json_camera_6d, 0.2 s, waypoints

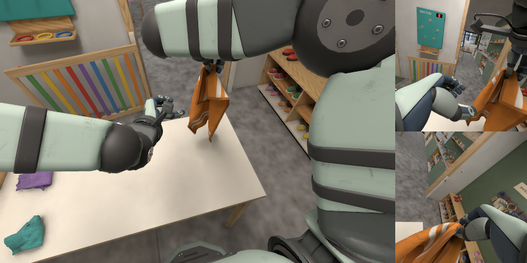R 42 -184 513, 13 44 89, 52 -79 31, 0, tips 14 34 105, 19 44 106, 2 40 104, -11 38 102. L -61 -66 480, 65 -18 74, 67 60 -44, 40, tips 13 -13 105, 18 -65 105, 3 -66 105, -11 -66 102. Base. Head -15 52. Camera 693, 0 -61 -79
{"right": {"position": [0.042, -0.184, 0.513], "rotation": [-0.842, -0.425, 0.332, 0.523, -0.793, 0.311], "gripper": 0.000, "thumb": [0.014, 0.034, 0.105], "index": [0.019, 0.044, 0.106], "middle": [0.002, 0.040, 0.104], "ring": [-0.011, 0.038, 0.102]}, "left": {"position": [-0.061, -0.066, 0.480], "rotation": [0.362, -0.783, -0.506, 0.669, 0.596, -0.444], "gripper": 0.040, "thumb": [0.013, -0.013, 0.105], "index": [0.018, -0.065, 0.105], "middle": [0.003, -0.066, 0.105], "ring": [-0.011, -0.066, 0.102]}, "base": [0.000, 0.000, 0.000], "head": [-0.261, 0.907]}

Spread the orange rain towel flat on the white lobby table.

{"right": {"position": [0.041, -0.184, 0.513], "rotation": [-0.845, -0.422, 0.329, 0.519, -0.796, 0.311], "gripper": 0.000, "thumb": [0.017, 0.066, 0.088], "index": [0.015, 0.023, 0.096], "middle": [0.004, 0.033, 0.101], "ring": [-0.011, 0.038, 0.102]}, "left": {"position": [-0.062, -0.065, 0.480], "rotation": [0.364, -0.782, -0.506, 0.666, 0.599, -0.445], "gripper": 0.040, "thumb": [0.013, -0.014, 0.105], "index": [0.018, -0.065, 0.105], "middle": [0.003, -0.066, 0.105], "ring": [-0.011, -0.066, 0.102]}, "base": [0.000, -0.001, 0.000], "head": [-0.261, 0.908]}
